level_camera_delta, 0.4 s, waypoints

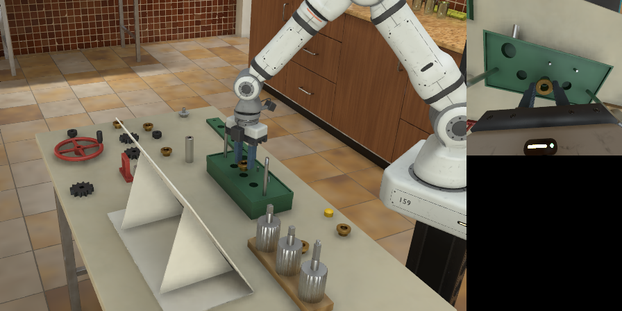R 57 684 1269, 0 100 0, 73 0 -68, 34. Base. Camera 776, 2 47 89, 100 -4 0

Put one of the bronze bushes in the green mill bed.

R500511498500499500466
